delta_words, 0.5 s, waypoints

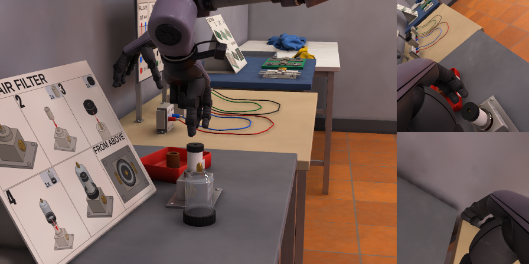R -150 237 1565, 0 100 0, -94 0 34, 96, tips 15 -12 123, 26 105 124, 5 106 125, -16 106 122, -40 102 103. L -4 253 1149, 0 100 -1, -24 -1 -97, 57, tips 16 -12 124, 24 -83 125, 5 -84 125, -11 -41 63, -27 -38 58. Base. Camera 410, 0 23 97, 100 0 0

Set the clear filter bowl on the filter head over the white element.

R right 0 tipaway 0t500500500 L right 3 down 6 near 53 tipaway 1 ccw 46 open 13t499507500i500494500m500495500r500500502l500500501
